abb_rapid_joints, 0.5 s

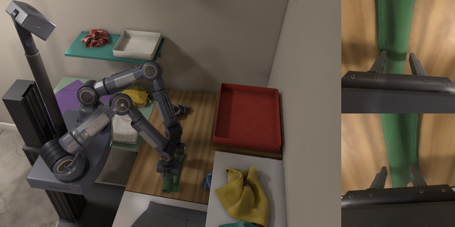R joints -50 87 -52 85 -123 -44 80, 492 -19 779, 0 0 -100, 100 -6 0, 51. L joints 5 66 15 90 -58 42 -41, 499 112 779, 0 0 -100, -100 6 0, 51. Torso joints 569. Base. Camera 681 -927 2154, -13 70 -70, 99 16 -2
T_ROB_R: MoveAbsJ [-49.8,86.7,-51.5,84.6,-123.5,-44.2,79.6], vmax, fine, tool0;
T_ROB_R: g_MoveTo 51.2;
T_ROB_L: MoveAbsJ [5.0,66.4,15.5,89.8,-58.3,41.6,-41.4], vmax, fine, tool0;
T_ROB_L: g_MoveTo 51.4;
Set_torso [569.0];
Set_base [0.0,0.0,0.0];

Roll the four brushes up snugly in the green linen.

T_ROB_R: MoveAbsJ [-48.8,88.3,-50.7,83.7,-122.7,-43.0,79.2], vmax, fine, tool0;
T_ROB_L: MoveAbsJ [5.0,68.4,14.5,88.9,-59.2,40.3,-40.9], vmax, fine, tool0;
